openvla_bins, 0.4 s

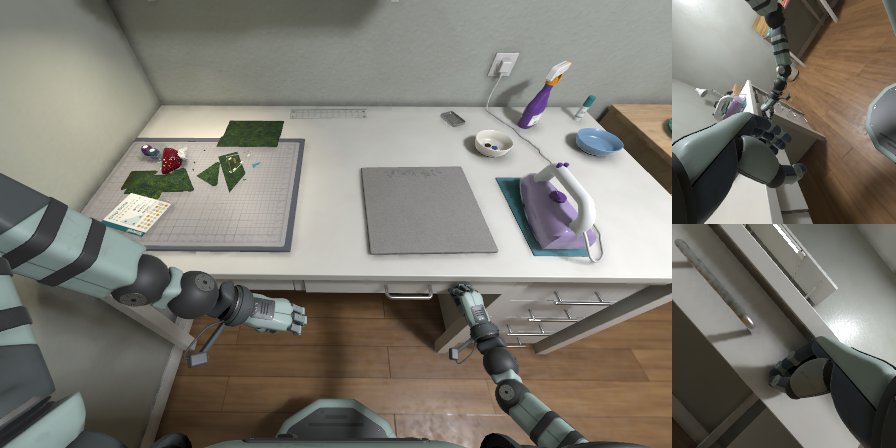R 328 190 782, -12 -20 97, -12 -97 -21, 0, tips 13 34 104, 18 42 105, 4 37 103, -10 39 101. L -103 208 553, 9 55 83, -100 4 8, 33, tips 12 -17 104, 17 -63 105, 3 -62 105, -11 -63 102. Base. Head 0 52. Camera 753, 0 -62 -79

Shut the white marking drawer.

128 125 130 128 128 128 0 128 128 128 128 128 128 128 128 128 128 128 128 128 128 128 128 128 128 106 128 128 128 128 128 128 128 128 128 128 128 128 128 128 128 128 128
